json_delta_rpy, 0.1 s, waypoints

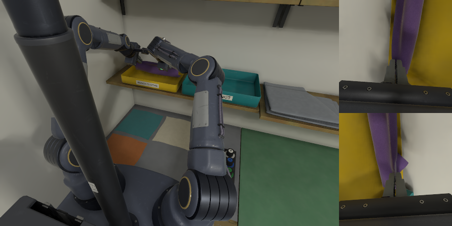R 710 112 421, 75 0 -67, 67 0 75, 2. L 711 293 422, 75 0 -66, -66 1 -75, 2. Base. Camera -167 -180 819, 74 24 -62, 32 -95 1

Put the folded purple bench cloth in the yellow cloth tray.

{"right": {"position": {"x": -42.7, "y": 1.4, "z": -25.0}, "rotation": {"roll": 0.1, "pitch": 8.2, "yaw": 0.1}, "grip": 0.00}, "left": {"position": {"x": -38.0, "y": 3.0, "z": -25.0}, "rotation": {"roll": -0.1, "pitch": 7.9, "yaw": 0.0}, "grip": 0.04}, "base": {"forward": -0.3, "left": 0.0, "turn_left": 0.0}}
